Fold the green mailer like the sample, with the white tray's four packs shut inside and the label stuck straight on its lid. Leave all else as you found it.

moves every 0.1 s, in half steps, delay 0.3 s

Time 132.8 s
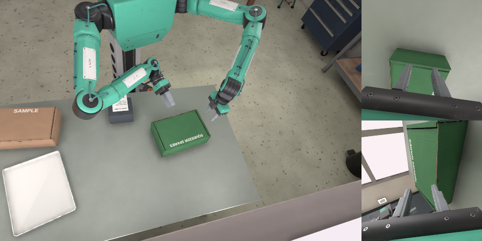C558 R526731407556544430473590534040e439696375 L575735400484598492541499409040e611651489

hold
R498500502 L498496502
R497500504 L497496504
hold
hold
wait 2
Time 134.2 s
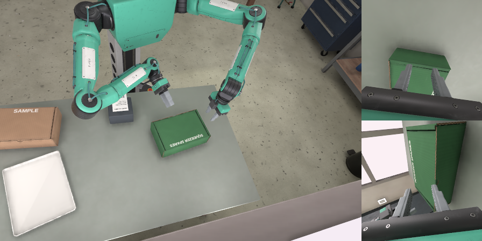C558 R524731408555544429473590535040e436696376 L575734400484598492542499409040e610651490

L531498506500494500500 B490500487
L533498507500494500500e507504509 B489500485
L538498505500494500500e505502507 B488501484
L540498505500494500500 B487501482
L545498508500492500500 B486501482
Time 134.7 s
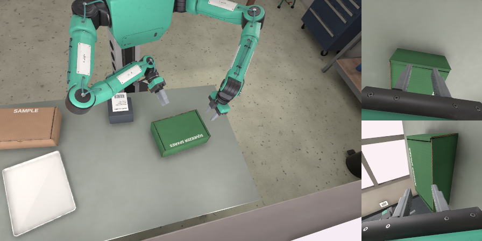C558 R517732410552544427474590535040e427696382 L575734400484598492542499409040e608652491

L547498508500492500500 B485501481
L548498507500492500500 B485501479
L550498507500492500500e509506511 B484501478
L550498507500490498500e508502513 B484501478
L553496509500490498500e510506514 B483501478
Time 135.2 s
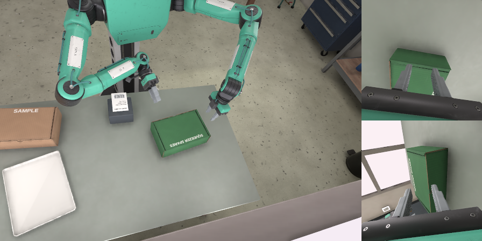C558 R506732413547544423477590537040e414696392 L575734400484598492542500409040e606653492

L555496510500490500500e510508514 B483501477
L555498508500492500500e510508514 B483501477
L554498507498492500500e510506514 B483501477
L554500507500490500500 B482501477
L553498509500490500500 B482501476
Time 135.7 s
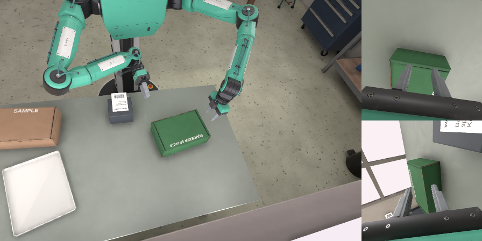C558 R493732417541544420480590539040e399696404 L575734400484598493542500409040e602654493

L553496509500490500500 B483501477
L554498507500492500500 B484501478
L554500507500492498500 B484501478
L550498507500492498500e507502511 B484501478
L546496506500492500500e505500509 B484501479
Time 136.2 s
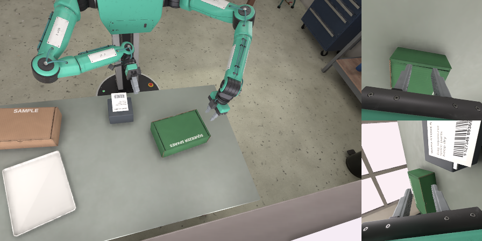C558 R479731424534544417483590540040e385696418 L575734400484598492542500409040e599656494

L544496506498492500500e507504509 B485501481
L543498508500492500500e505506505 B486501482
L542498506500492500500 B487501483
L538498505500494500500 B488501484
L533498507500494500500 B489501485
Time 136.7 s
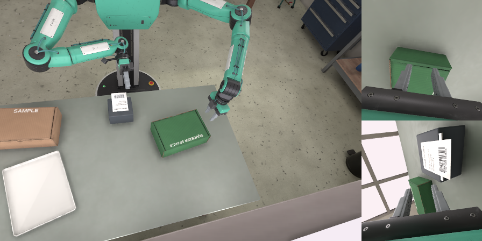C558 R468731430527544414486590541040e374696432 L574734400484598492541499409040e595656494

L529496506 B490501486
L524498505500496498500 B491500488
L522498503500496498500 B493500490
L518498504500496500500 B494500492
L514498504 B495501493
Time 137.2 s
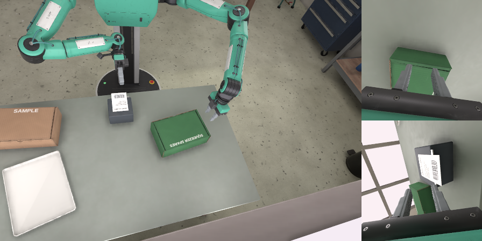C558 R460732435522544413489590542040e367696442 L574734400484598492541500409040e593657495

L512500504500498500500 B496500495
L506496503 B498500497
hold
hold
hold
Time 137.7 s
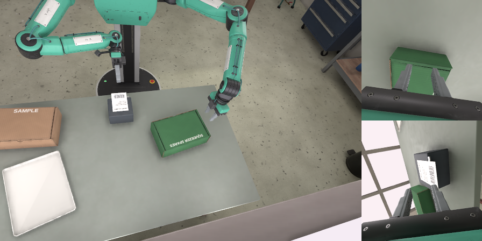C558 R457731438520544412490590542040e364696446 L574734400484598493541500409040e592658495

L500498502
hold
hold
R498498502
hold
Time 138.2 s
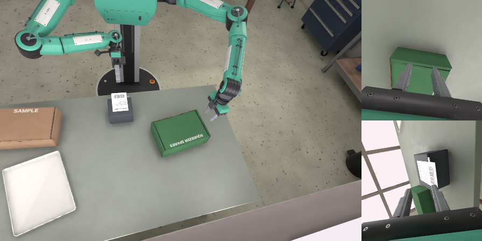C558 R456732438520544412490590542040e364696446 L574734400484598493541500409040e592658495

hold
R491532505
R487562504500498498496
R491566491
R499548476e493508505
R507530465e498498500
R509514463
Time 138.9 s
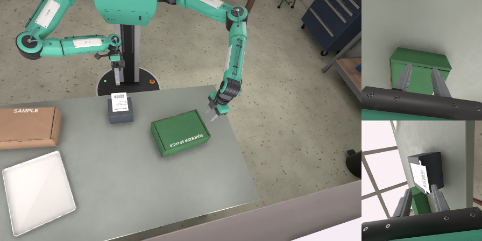C558 R455741437521544413490590543040e361701448 L574734400484598493541500409040e592658495

R506502469
R503496476
R502494488
hold
R500498502
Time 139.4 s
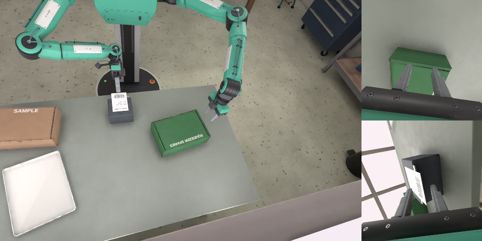C558 R457745428521544413490590543036e361700448 L574734400484598493541500409040e592658495

R498498502500500500464
hold
R498498502
hold
hold
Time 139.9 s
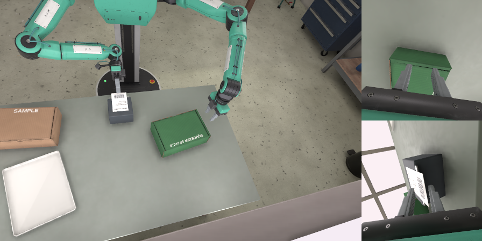C558 R457745428521544413490590543006e361700448 L574734400484598493541500409040e592658495

hold
R497494504
R498472500
R501432496e495456489
R503406490e498438486
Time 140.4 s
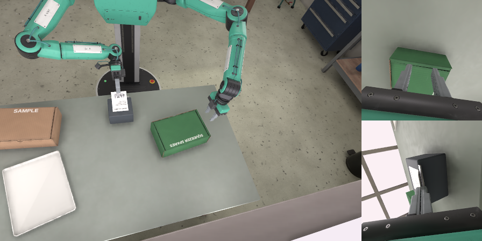C558 R458743427521542412490591541000e361699448 L574735400484598493541500409040e592658495

R523402481
R547418468
R572450457500498500500
R587478451500494500500e569484481
R593494452500492500500e575490484
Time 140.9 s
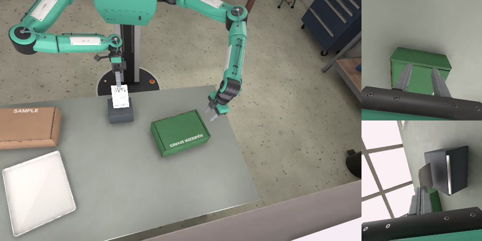C558 R463723423521544413490590543000e364687444 L574734400484598493541500409040e592658495

R595496452498492500500
R595498454500494500500
R595498454500494500500
R595500452500492500500e579498497
R595500452498492498500e579498501
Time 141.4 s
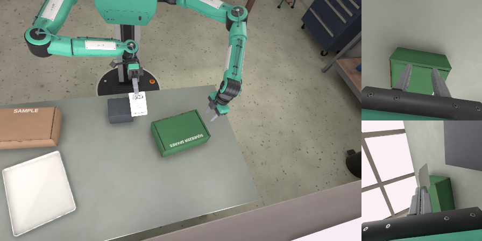C558 R487720410525544414487590542000e384685440 L574734400484598493541500409040e592658495

R593498452498492498500
R595498452500492500500
R595500452500492500500
R595498454498492500500
R595500454498492500500e592502523
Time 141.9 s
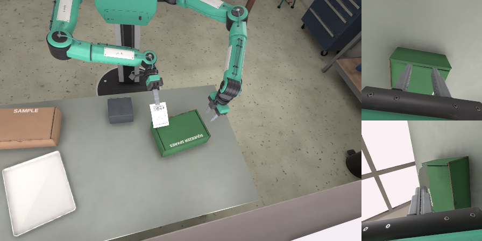C558 R513720397531544416485590542000e405685441 L574734400484598493541500409040e592658495

R588500462498494500500e589498526
R561508496500494500500
R530518532500494500500
R508514533
R500504514498498498500
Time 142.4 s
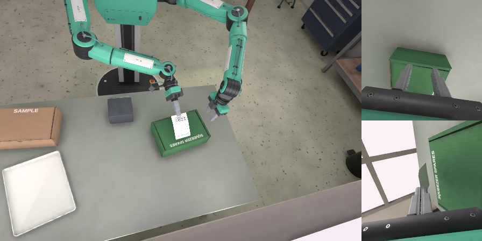C558 R537721387535544418482590541000e426685446 L575735400484598493541500409040e592658495

hold
R498500502
R498502502
R497518504500498502500
R495536507 L492496499500500500486
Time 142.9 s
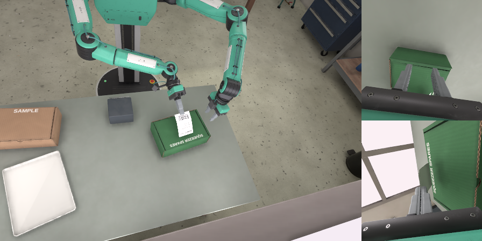C558 R538723391537544418482590540000e426687446 L574734400484598493541500409040e592658495

R492544513 L472498484500500498500
R490542517 L448500469503500494500
R489542519 L435500459503500492500
R487544518e499522506 L433500457503500492500e439502443
R492540517 L437500459503498494500e437502443
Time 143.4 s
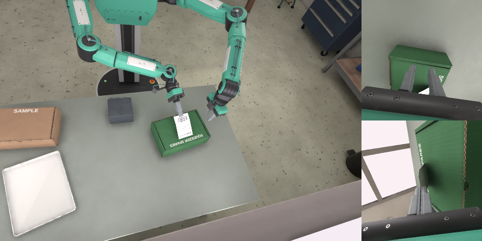C558 R538731393538544418481590540000e425692447 L570735396486599494541500409026e589658491

R494534515 L437502459501500494500
R497520510 L436510463501500494500
L436520467503500492500
L439532473503500492500
L446544483503500494500
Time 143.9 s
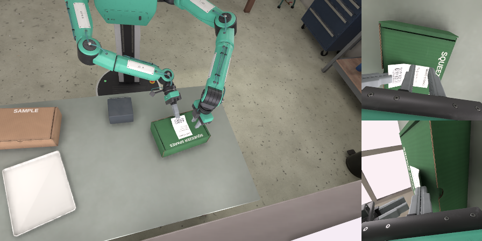C558 R536742396538544418481590540000e425697448 L553736385491600496541500409026e574659477

L469536494e463526475
L488524500e478512487
L498516502e489514494
L497516504
hold
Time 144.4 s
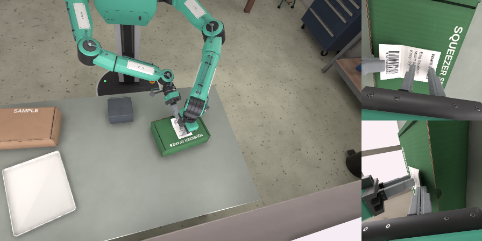C558 R536742396538544418481590540000e425697448 L543746380495600498541501409026e564664470

L497512504
hold
hold
R498496502500500500516
R497494504
R497492504
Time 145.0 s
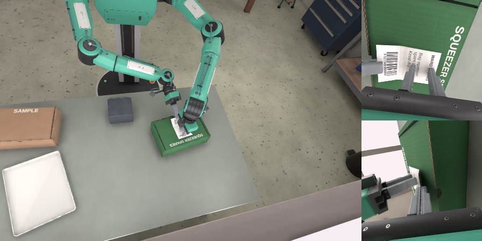C558 R536742396537544418481590540000e425697448 L543746380495600498541500409026e563665469

hold
R497492506
R495494503
R492492513
R483490524
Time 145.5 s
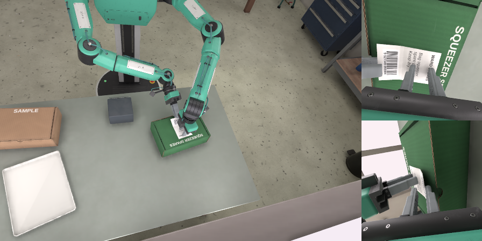C558 R536741397537544418481590540016e425696448 L543746380495600498541500409026e563665469

R460478529508500503500
R434468523517500506500e437470475 L497508506
R415462499521500509500e425458472 L494488511
R407464471521500511500e419456475 L489468523
R405464459521500511500e416460480 L480464542
